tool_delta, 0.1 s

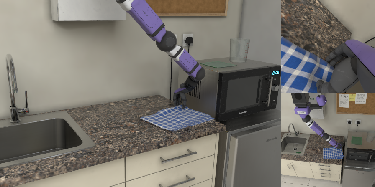R 232 536 1583, 1 100 -2, -55 2 84, 49, tips 16 16 121, 21 82 123, 4 78 123, -13 79 120, -28 80 107. Base. Camera 1451, 0 28 96, 100 -1 0

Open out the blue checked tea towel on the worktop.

R502497502499500500494t499501501i500493500m500495500r500495500l500495501
